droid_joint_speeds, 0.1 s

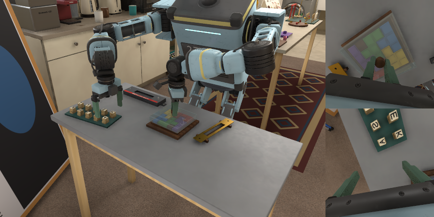R joints 110 33 -86 81 82 -88 -37, 591 -202 106, 0 -1 -100, -100 10 0, 110. L joints 118 14 -106 108 -98 73 46, 409 2 68, 3 -3 -100, -77 -64 0, 23. Torso joints 380. Base. Camera 1265 483 629, -74 -47 -49, -54 84 0

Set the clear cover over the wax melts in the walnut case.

[0.00, 0.00, 0.00, 0.00, 0.00, 0.00, 0.00, 0.00, -0.04, -0.04, -0.02, -0.08, 0.02, 0.00, -0.04, 0.85, 0.000, 0.000, 0.000, 0.00]
